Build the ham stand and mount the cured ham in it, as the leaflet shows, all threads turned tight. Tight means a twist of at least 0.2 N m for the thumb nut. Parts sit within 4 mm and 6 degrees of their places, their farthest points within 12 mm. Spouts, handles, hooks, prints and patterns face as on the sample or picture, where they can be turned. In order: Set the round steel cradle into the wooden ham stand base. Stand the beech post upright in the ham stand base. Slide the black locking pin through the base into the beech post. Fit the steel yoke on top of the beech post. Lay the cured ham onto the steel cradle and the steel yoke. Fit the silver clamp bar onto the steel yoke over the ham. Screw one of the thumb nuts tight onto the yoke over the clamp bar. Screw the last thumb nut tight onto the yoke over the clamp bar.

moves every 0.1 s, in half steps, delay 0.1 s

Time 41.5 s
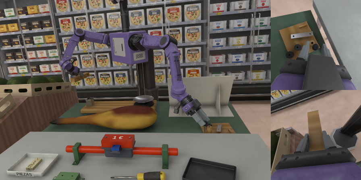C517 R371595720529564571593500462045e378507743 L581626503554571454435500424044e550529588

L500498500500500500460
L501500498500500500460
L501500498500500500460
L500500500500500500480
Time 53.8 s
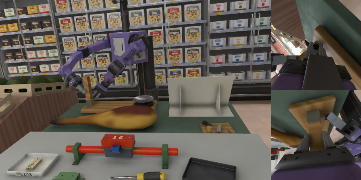C517 R402607631564576487519501598045e386543716 L407628643442554440575565486020e464563604

L492502462
L493502466
L494502473
hold
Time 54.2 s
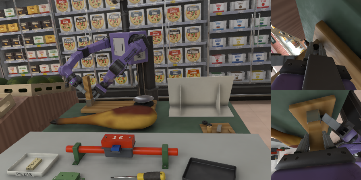C517 R402607631564576487519501598045e386543716 L406628640442554440575565486020e466562602

hold
R497508501504498502500
L495502481
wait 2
L496502483
L497502486
L499500493
L501500498e498504504
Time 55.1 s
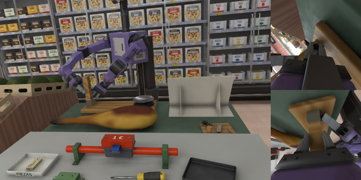C517 R402607631564575487519501598045e386543716 L406628640442555440575565486020e466562602

L502500501
L503500503
hold
R499508502
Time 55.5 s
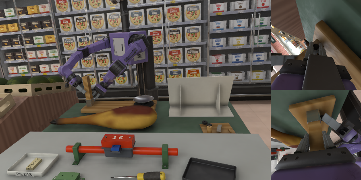C517 R402607631565575488518500598045e386543716 L406628640442554439575565486020e466563602

hold
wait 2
R499508502501500503500 L502500501500500500524
R499506502502502501500
R500506500500506500500
